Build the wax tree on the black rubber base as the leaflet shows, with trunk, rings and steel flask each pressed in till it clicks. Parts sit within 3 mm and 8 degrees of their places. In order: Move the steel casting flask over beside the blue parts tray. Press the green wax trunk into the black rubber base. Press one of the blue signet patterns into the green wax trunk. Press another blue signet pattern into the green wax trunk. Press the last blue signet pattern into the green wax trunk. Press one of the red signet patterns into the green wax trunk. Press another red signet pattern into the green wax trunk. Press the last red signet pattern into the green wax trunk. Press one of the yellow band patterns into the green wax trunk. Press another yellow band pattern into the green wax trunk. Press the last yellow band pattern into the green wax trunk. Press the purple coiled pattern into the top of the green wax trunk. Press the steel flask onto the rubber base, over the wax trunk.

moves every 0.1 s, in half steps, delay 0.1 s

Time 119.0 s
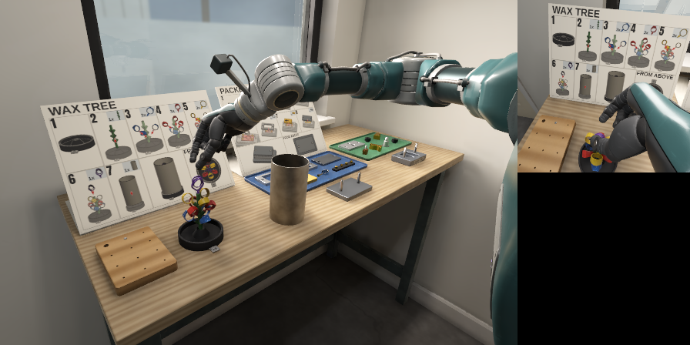C524 R472555389453584472449500586011t515528625i515565625m506543573r490540566l479539559e584518413

hold
E498501
E481511
E452529
E419548
E398561
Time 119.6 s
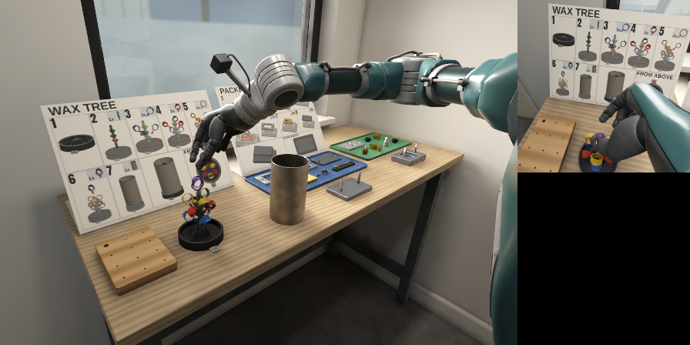C524 R472555389453584472449500586011t515528625i515565625m506543574r490540566l479539559e584518413

E395563
E414552
hold
hold
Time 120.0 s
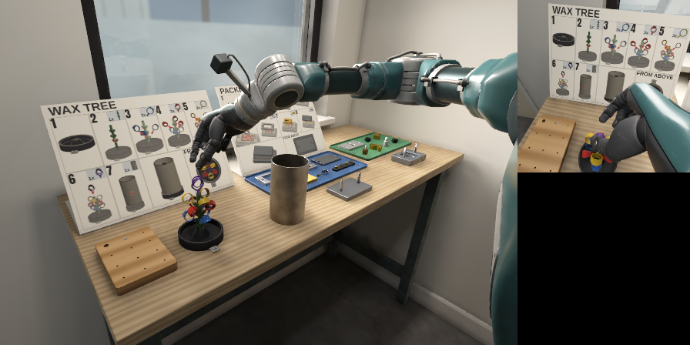C524 R472555389453584472449500586011t515528625i515565625m506543574r490540566l479539559e584518413

hold
hold
hold
hold
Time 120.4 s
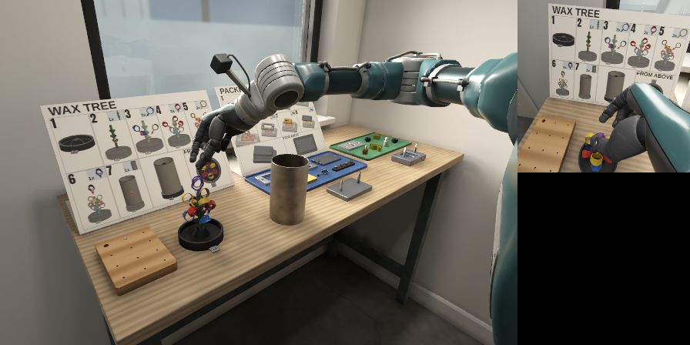C524 R472555389453584472449500586011t515528625i515565625m506543574r490540566l479539559e584518413

hold
Rt500499500i500501500
Rt499494501i500508502m500500507r500499502
Rt499480502i499522502m499504524r499499518l501497509
Rt500470501i503529501m497535546r498517545l500503531
Rt501469498i504527498m498558542r495552552l496530547
Rt501477496i506519496m499549523r498564534l492558535
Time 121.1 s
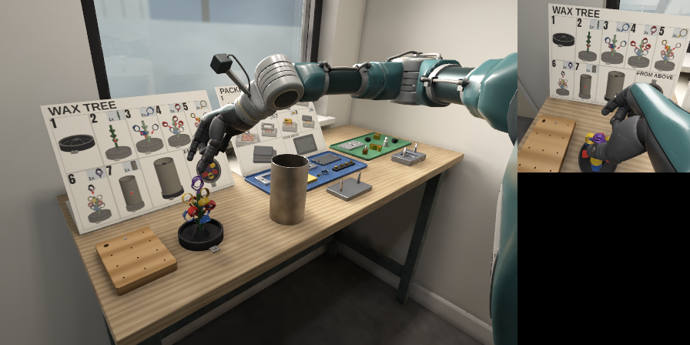C524 R472555389453584472449500586056t515505627i516592628m504560613r489545600l480538581e584518413

Rt500488497m501527504r500544511l492559511
Rm500513499r501518499l497536495
Rm500509500r500509499l500515494
R503498497501498496500
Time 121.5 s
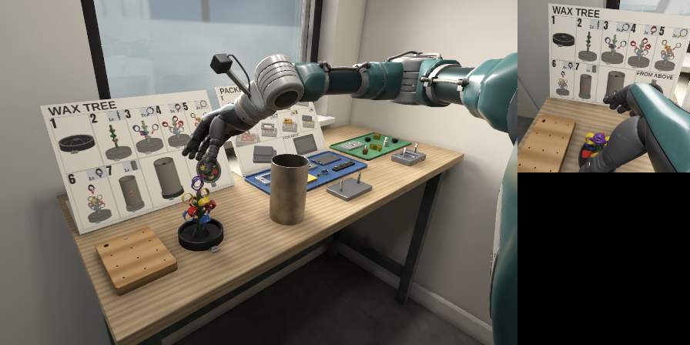C524 R472555389453584472449500586096t515488623i521601626m504603625r488601622l471601604e584518413

R513494501508498490500
R522492504513498483500
R529490507517496477500
R533490508521494472500
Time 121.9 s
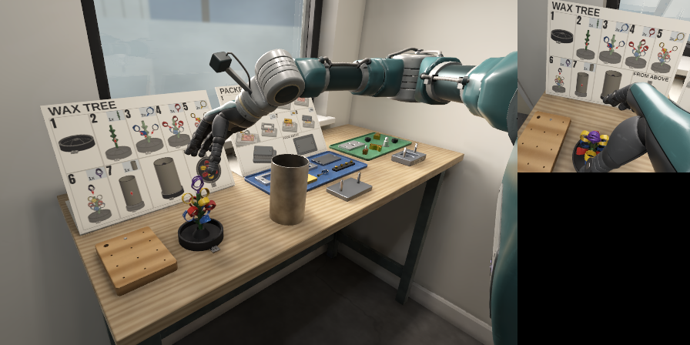C524 R475555390461589477448499585096t515488623i521601626m504607625r487607622l472604602e584515413

R536488507522494470500
R536490507522494470500
R535490509522496470500
R535490509522496470500e486468497
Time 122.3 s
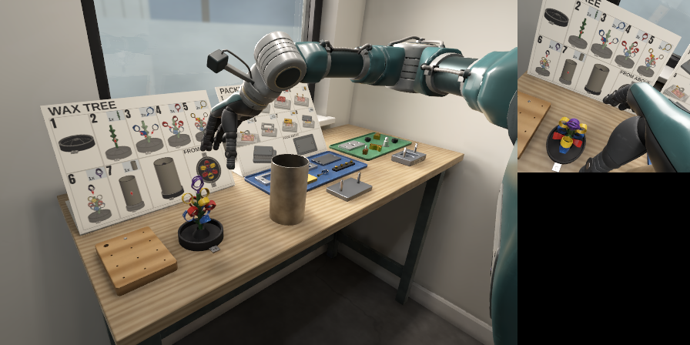C524 R483553393481598490444498583096t515488623i521601626m504607625r487607622l472604602e581510413

R536490507522494470500
R536490507522494470500
R536490507521494472500
R535490509521496472500
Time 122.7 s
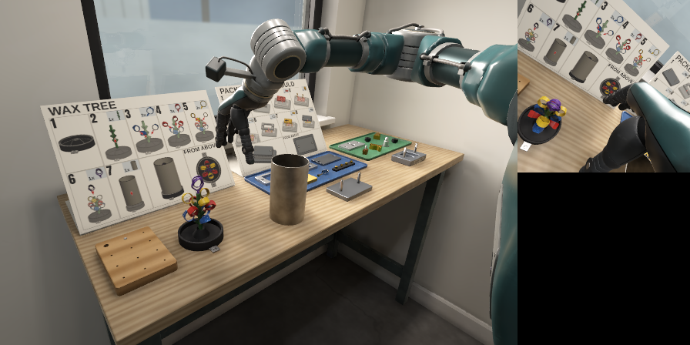C524 R491551396502600505440497580096t515488623i521601626m504607625r487607622l472604602e579504412

R536492507522496470500
R534492507522494470500
R536494507522494470500
R537494510522496470500
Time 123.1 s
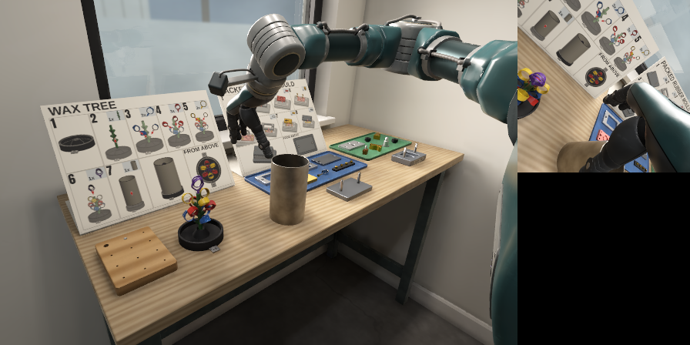C524 R499550399522595521437498577096t515488623i521601626m504607625r487607622l472604602e576501411

R537500510522496470500e491480496
R535510509521496474500e493474495
R531526510516496480500e499482497
R523532507509498488500e504500501
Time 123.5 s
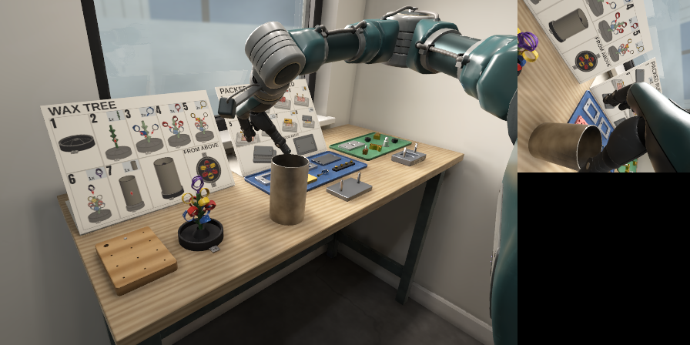C524 R508551402539585535434499575096t515488623i521601626m504607625r487607622l472604602e574497410

R511522504e504504501
R503508499501500498500
hold
hold
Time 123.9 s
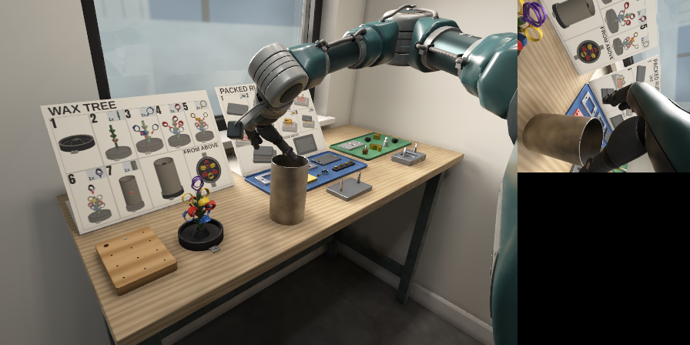C524 R510554403543582537434500575096t515488623i521601626m504607625r487607622l472604602e574497410

hold
R511514506499498502500
R518530513
R523540517499500502500
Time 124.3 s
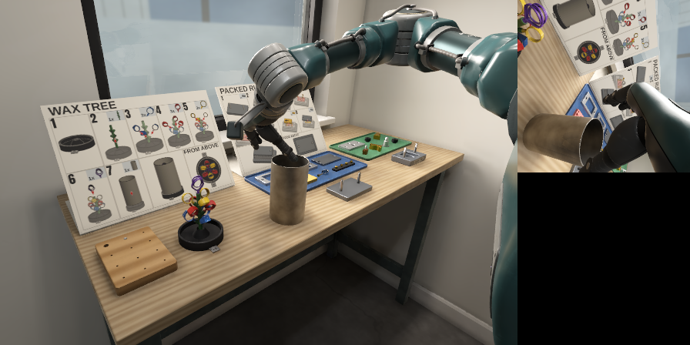C524 R511556404542583537433500574096t515488623i521601626m504607625r487607622l472604602e577499411

R521540517
R521538517
R520538514
R520536514
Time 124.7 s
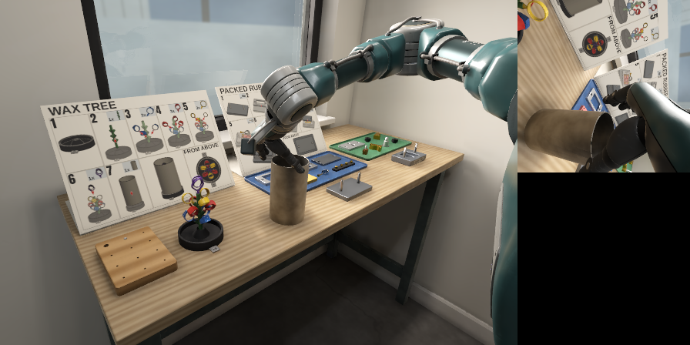C524 R515565408541583537433500575096t515488623i521601626m504607625r487607622l472604602e582503412

R517530511
R511518506
hold
hold
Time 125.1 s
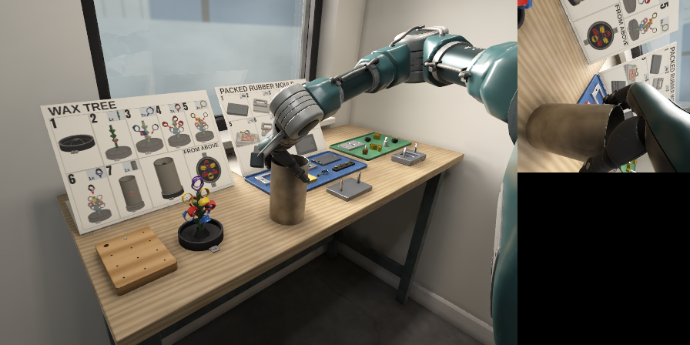C524 R518570411541583537433500575096t515488623i521601626m504607625r487607622l472604602e585506413

hold
Rt500504501i500498500m500495500r500495500l500497502
Ri500498500
Rt500506501m500495500
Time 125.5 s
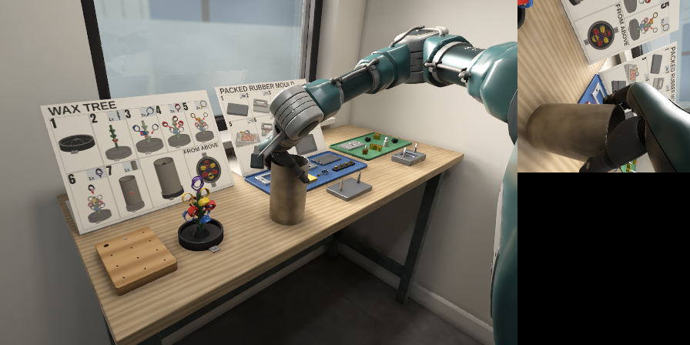C524 R518570411541583537433500575094t515491624i521597627m504603625r487603622l472602604e584506413

Rt500507501i500507498m500495500r500496499l500497502
Rt500506500m500495500l500496502
Rt500505500m500495500r500496500
Rt500499500m500495500r500494500l500498501
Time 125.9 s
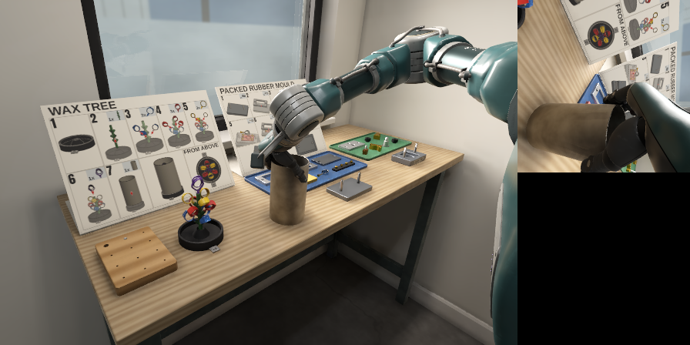C524 R518570410541583537433500575088t515497624i521603625m504597625r487598621l472598606e585506413

Rt500501500m500499500r500497500l500498501
Rt500515501i500494501m500497500
Rt501530500i500487503m500495500
Rt501538498i500483503m500491500
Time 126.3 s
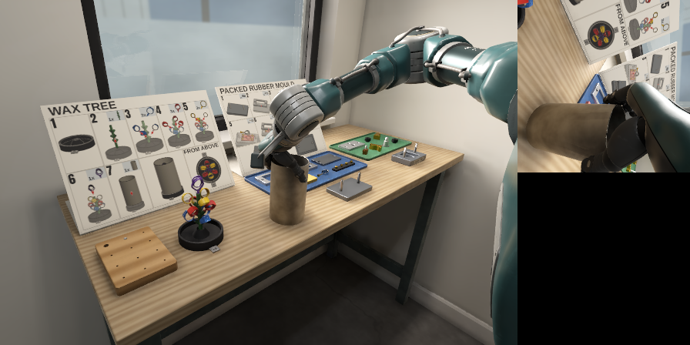C524 R518570410541583537433500575083t516499624i521597627m504597625r487596621l472596607e585506413

Ri500488502m500489500r500494501
Ri499489502m500489500r500493501
hold
Rt501536497r501495500
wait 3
R499470497502496501500e511482500
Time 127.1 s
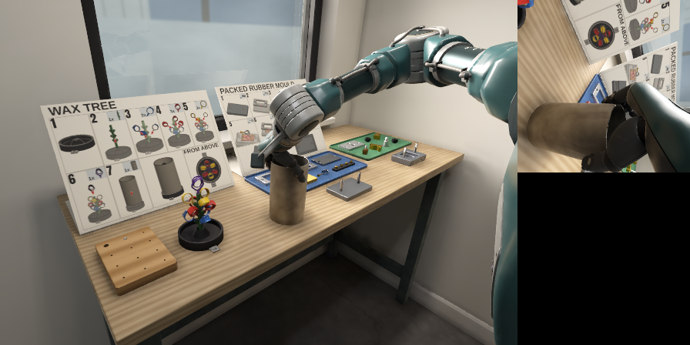C524 R518570410541583537433500575081t516500625i521596627m503596625r487595621l472596607e585506413

R496442494502492501500e516468498
R490426488502480501500
R486428482502468501500t497535498m501488500r501494501
R482438480502462501500
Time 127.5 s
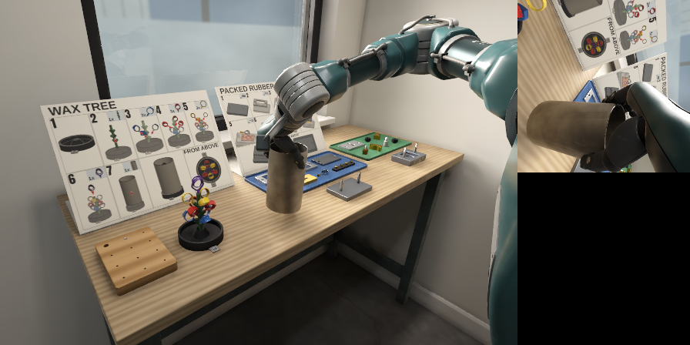C524 R516558409536583543424499565081t518500625i521596627m504597625r487595622l472596607e589500412

R481450482500462500500
R481456482500462500500t496535497r501495500
R483456483502460501500
R484456481502460501500
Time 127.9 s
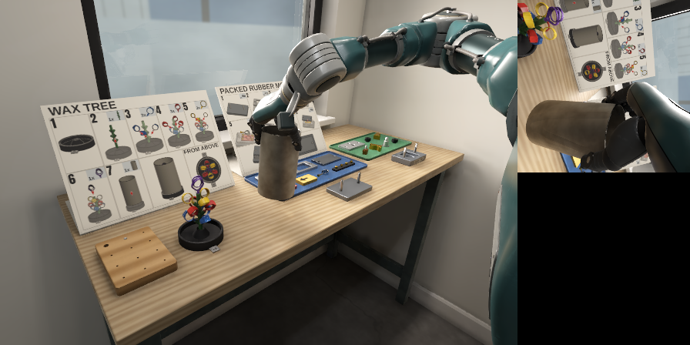C524 R512549407522583552409499541081t517501625i521596627m504597626r488595622l472596607e596498411

R484456481500462500500e536492496
R481454482500462500500e534492496
R481456482502462501500e534494496
R483456483501462503500t496534497e533498493
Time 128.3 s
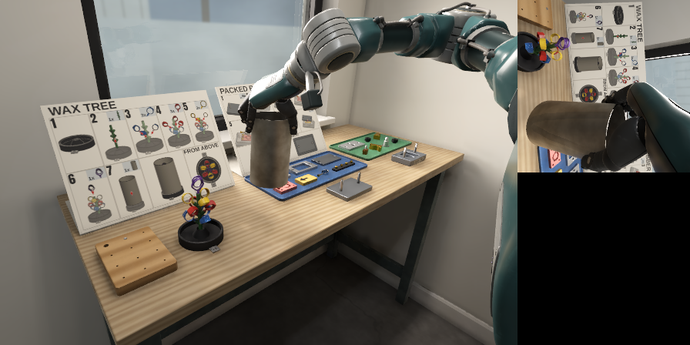C524 R507540404507582556401499514081t517501625i521596627m504597626r488596622l472596607e602496411

R481456482499462502500e530496494
R477456481500462500500e523494496
R472454479502460501500
R459454474502460501500
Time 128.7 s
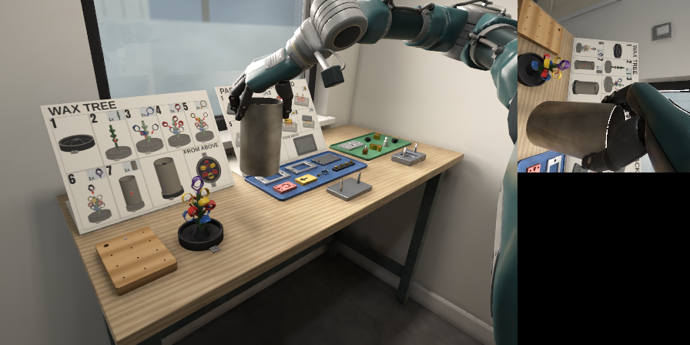C524 R502532400491582556401499486081t516501625i521596627m504597626r488596622l472596607e606495410

R446456467500464500500
R430464458500472500500
R417474453502482501500e421470500
R410486451502490501500e408468495
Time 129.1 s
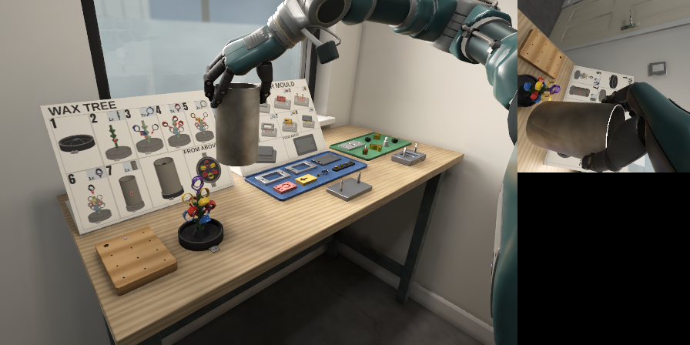C524 R488525393480582553406499465081t516501625i521596627m504597626r488596622l472596607e594489410

R413496452e407474490
R433518462499500502500e426490491
R455540472
R480552486
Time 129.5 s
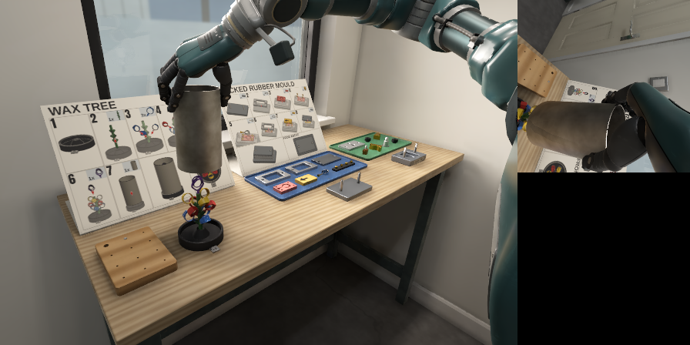C524 R472529386479582553407499464081t516501625i521596627m504597626r488596622l472596607e578486408

R497550492
R504530495
hold
hold
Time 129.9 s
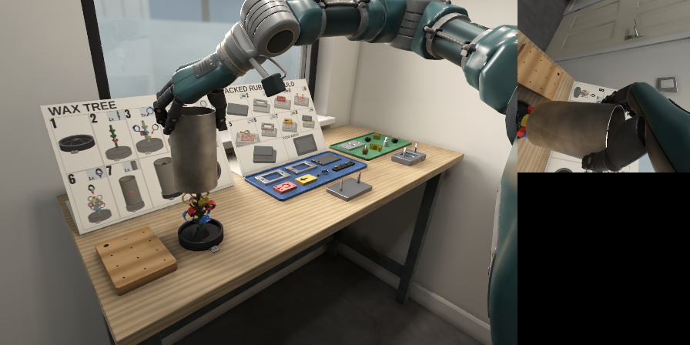C524 R472536385478582553407498464081t516501625i521596627m504597626r488596622l472596607e576490409

R500496496
hold
Rm502487499r500493501
R501508496503500499500
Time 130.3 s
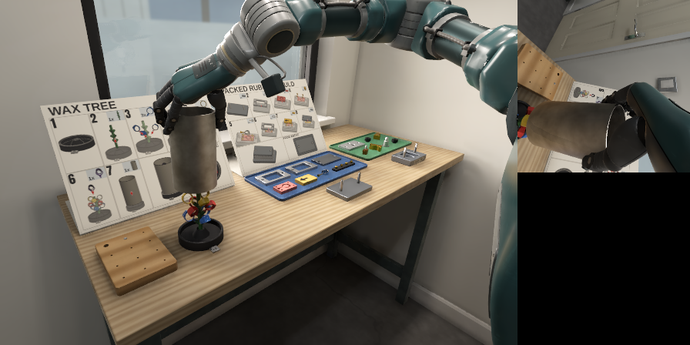C524 R472536385478582553407499464081t516501625i521596627m504597626r488596622l472596607e576490409

R503530497504500500500
R504552495505500498500
R503564497i498490501r501494500
R501568496e493532506
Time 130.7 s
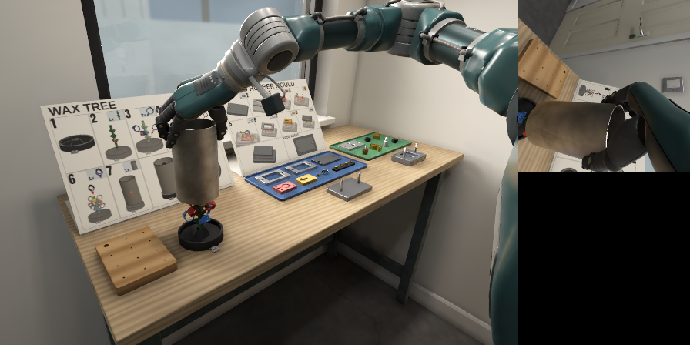C524 R472546385480581555407501464081t516501625i521596627m505597626r488596622l472596607e574495410

R501570496e493534506
R502564494e495534507
R502554494e496532505
R501536496e496520500
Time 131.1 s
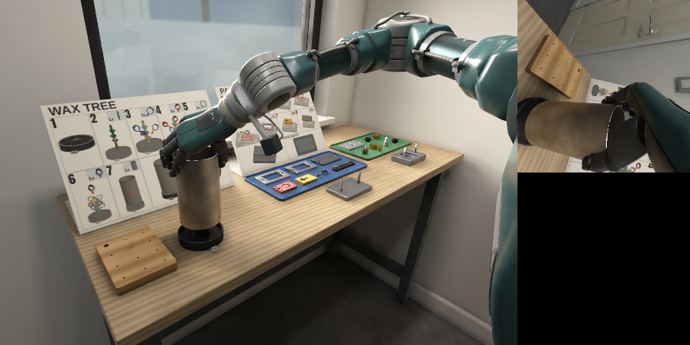C524 R472560385480581555407501464081t515500625i521596627m505597625r488595622l472596607e573502411

R501516496
hold
hold
hold
